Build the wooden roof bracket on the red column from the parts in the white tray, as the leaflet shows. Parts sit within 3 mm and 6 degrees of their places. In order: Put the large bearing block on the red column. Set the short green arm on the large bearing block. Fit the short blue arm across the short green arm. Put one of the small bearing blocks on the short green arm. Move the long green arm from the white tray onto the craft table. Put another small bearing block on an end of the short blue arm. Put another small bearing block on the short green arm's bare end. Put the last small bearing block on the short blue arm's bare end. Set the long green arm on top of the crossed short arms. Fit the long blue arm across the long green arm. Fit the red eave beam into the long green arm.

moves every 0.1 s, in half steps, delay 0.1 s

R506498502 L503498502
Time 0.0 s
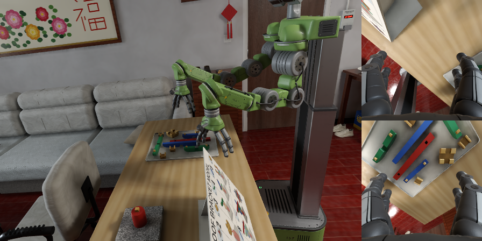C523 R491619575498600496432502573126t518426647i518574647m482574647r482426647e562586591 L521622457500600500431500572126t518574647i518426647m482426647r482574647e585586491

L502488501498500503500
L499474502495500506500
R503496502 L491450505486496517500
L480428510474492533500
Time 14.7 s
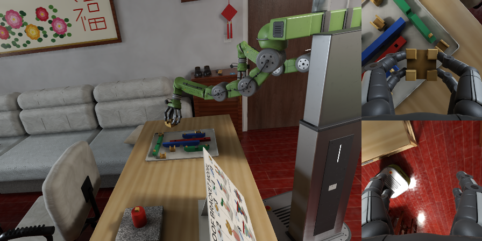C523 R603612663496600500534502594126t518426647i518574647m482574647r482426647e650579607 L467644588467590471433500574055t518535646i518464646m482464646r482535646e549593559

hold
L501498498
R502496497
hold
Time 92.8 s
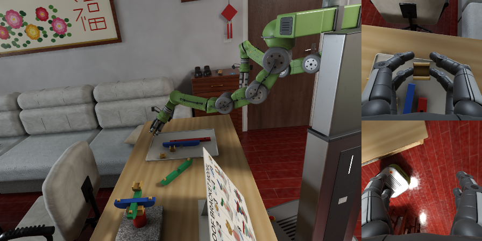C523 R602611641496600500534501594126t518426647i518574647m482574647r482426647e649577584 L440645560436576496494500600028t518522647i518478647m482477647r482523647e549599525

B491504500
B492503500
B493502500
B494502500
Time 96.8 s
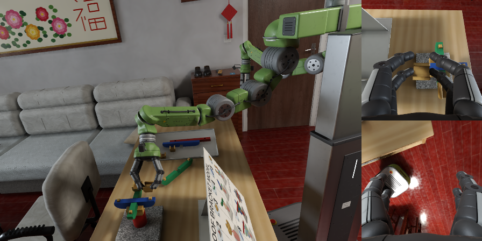C523 R601611635496600500534502594126t518426647i518574647m482574647r482426647e648577578 L455625405496577436400500506028t518522647i518478647m482477647r482523647e532582469

L504514498
hold
L503498500499500502500m500512496
hold
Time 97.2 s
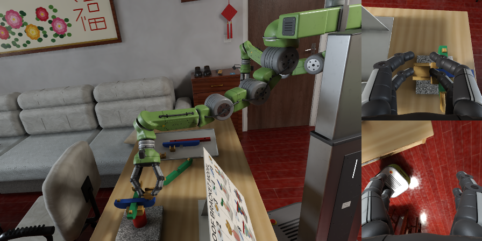C523 R601611635496600500534502594126t518426647i518574647m482574647r482426647e648577578 L456628403498577436400500503028t518522647i518478647m482477647r482523647e531581467

hold
Lm500513497
L503500500500502500500
L503504500499502502500
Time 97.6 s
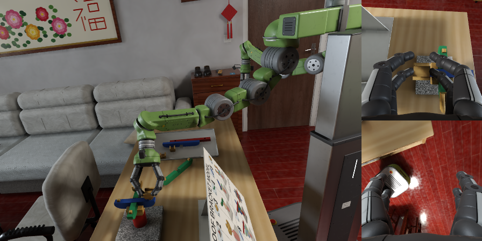C523 R601611635496600500534502594126t518426647i518574647m482574647r482426647e648577578 L456628403498576435400500504028t518522647i518478647m482477647r482523647e531581468

L503506500499502502500m500513496
L504508501
L503508500
L504508498
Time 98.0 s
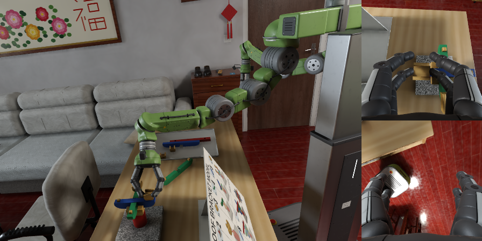C523 R601611635496600500534502594126t518426647i518574647m482574647r482426647e648577578 L456630403497576435400500505028t518522647i518478647m482477647r482523647e531582468

L504506498
L504506498r500486496
L503502500
Lm500513495
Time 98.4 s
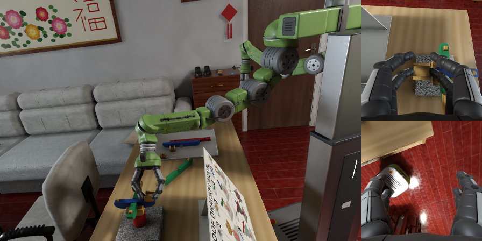C523 R601611635496600500534502594126t518426647i518574647m482574647r482426647e648577578 L456632403497576435400500505028t518522647i518478647m482477647r482522647e531583468

hold
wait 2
Lt500503500i500497499m500510496r500489496
Lt500509500i500492500m500504497r500495497
Lt500513500i500487500m500497498r500502498
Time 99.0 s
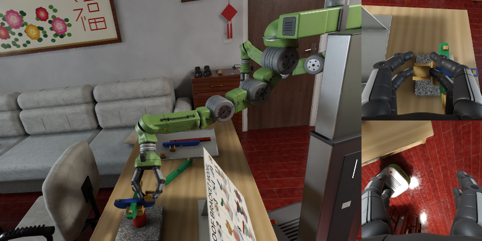C523 R601611635496600500534502594126t518426647i518574647m482574647r482426647e648577578 L456632403497576435400499505029t518523647i518477647m482477646r482522647e531583468

Lm500495499r500505499
Lm500494500r500507500
Lm500492501r500509501
Lm500493502r500508501
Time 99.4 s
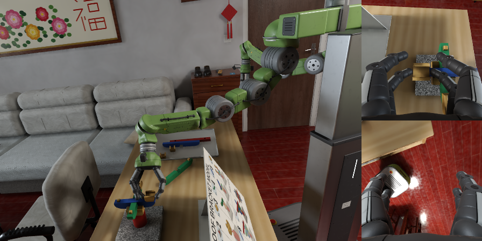C523 R601611635496600500534502594126t518426647i518574647m482574647r482426647e648577578 L456632403497576435400499505054t518535647i518466647m482473645r482527645e531583468

Lm500494501r500506501
L504496498m500497501
L504482498
L505464504
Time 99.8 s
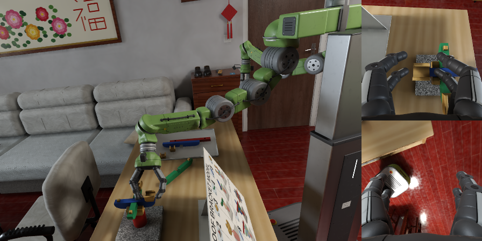C523 R601611635496600500534502594126t518426647i518574647m482574647r482426647e648577578 L456632403497576435400499505055t518535647i518465647m482465646r482535646e531583468

L505450532504500501500
L509450566508498499500
L512472595511498499500
L515500614513498500500
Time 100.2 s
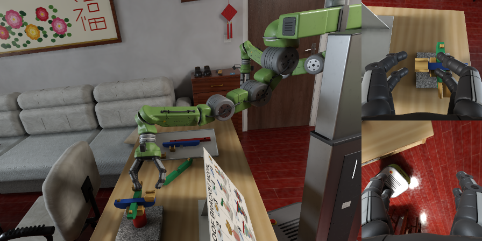C523 R601611635496600500534501594126t518426647i518574647m482574647r482426647e648577578 L456623410497578437400499504055t518535647i518465647m482465647r482535646e532582471

L516520622512498504500
L516528622511496511500
L516532622510498520500
L517532620509498527500
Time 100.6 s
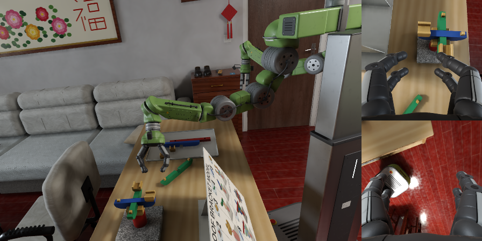C523 R601611635496600500534502594126t518426647i518574647m482574647r482426647e648577578 L458626435494582443400495503055t518535647i518465647m482465647r482535646e538589481

L519534622509500530500
L517534620513500533500
L517534618517502531500
L517532618519504528500
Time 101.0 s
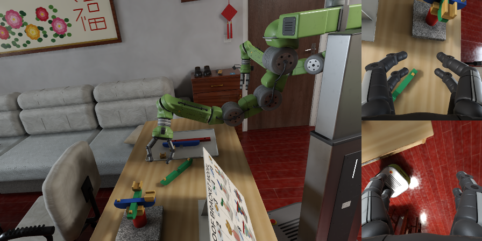C523 R602611635496600500534502594126t518426647i518574647m482574647r482426647e648577578 L461632460476582449404473502055t518535647i518465647m482465647r482535646e550602491

L517532618521504522500
L516532619523504516500
L514532618525506507500
L514532618525506497500
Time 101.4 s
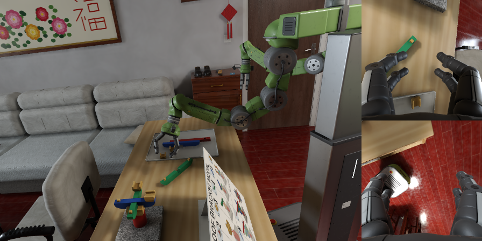C523 R601611635496600500534502594126t518426647i518574647m482574647r482426647e648577578 L463639486461584461410457499055t518535647i518465647m482465647r482535646e561610497

L513530617525506487500
L511530615523506477500
L510532614519504466500
L508532613514502460500
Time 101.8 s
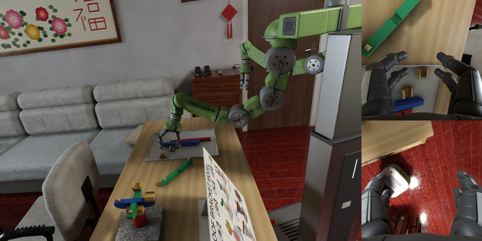C523 R601611635496600500534502594126t518426647i518574647m482574647r482426647e648577578 L466648514469593479405468496055t518535647i518465647m482465647r482535646e555606506

L508532597508502461500
L507530579503502464500
L505524549501500473500
L504514524500500484500
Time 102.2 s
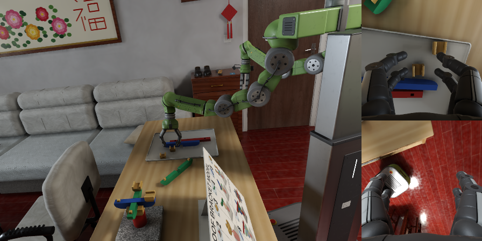C523 R601611635496600500534502594126t518426647i518574647m482574647r482426647e648577578 L467655532493598483400492495055t518535647i518465647m482465647r482535646e543596514

L505506507501500493500
hold
hold
hold
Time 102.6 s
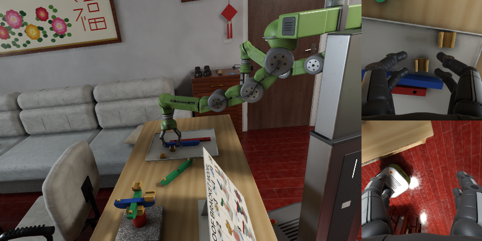C523 R601611635496600500534502594126t518426647i518574647m482574647r482426647e648577578 L468657536501598483400501495055t518535647i518465647m482465647r482535646e539591516

L502500497t500497500i500503500m500503500r500497500
L502504497499500502500t500498500
L504510498t500494499i500509499m500509499r500491499
L504514498t500499500i500501500m500501500r500499500
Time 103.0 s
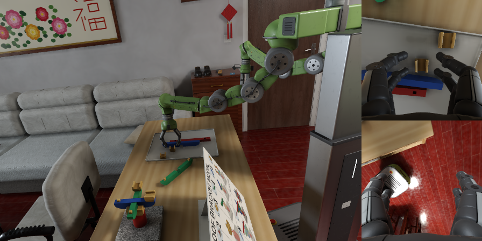C523 R601611635496600500534502594126t518426647i518574647m482574647r482426647e648577578 L468658536501598482400500495050t518533647i518467647m482467647r482533646e539592516

L504520498t500495499i500507499m500507499r500494499
L502522497t500500501i500499500m500499500r500501500
L501522498
L501518498r500503501
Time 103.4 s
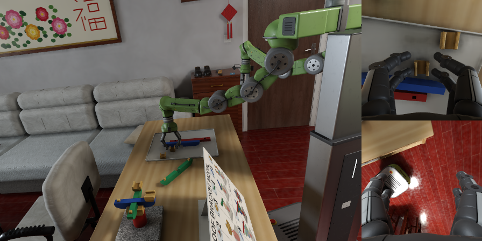C523 R601611635496600500534502594126t518426647i518574647m482574647r482426647e648577578 L468662536501598482400500495042t518529646i518472646m482472646r482528646e539593516

L504512498
L504506498
hold
hold
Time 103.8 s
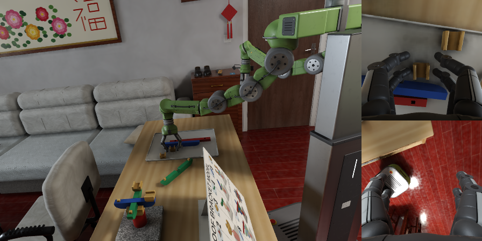C523 R601611635496600500534502594126t518426647i518574647m482574647r482426647e648577578 L468665536501598482400500495045t518531647i518470646m482470646r482531647e538593517

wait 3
L504496498
hold
hold
Lt500496500i500502501m500502501r500497500
Lt500494500i500504501m500504501r500495500
